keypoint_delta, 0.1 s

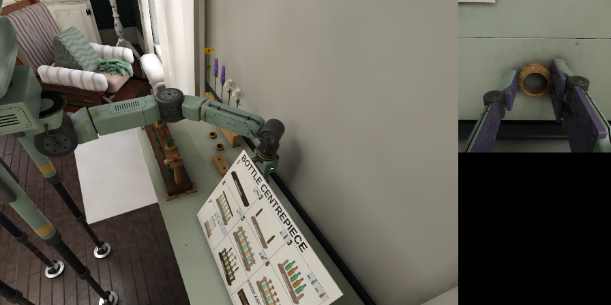R 167 761 621, 0 100 0, -42 0 91, 35. Base. Camera 781, 4 70 71, 100 -6 0

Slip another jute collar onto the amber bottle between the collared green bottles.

R498490501497500507503500494 B500500500
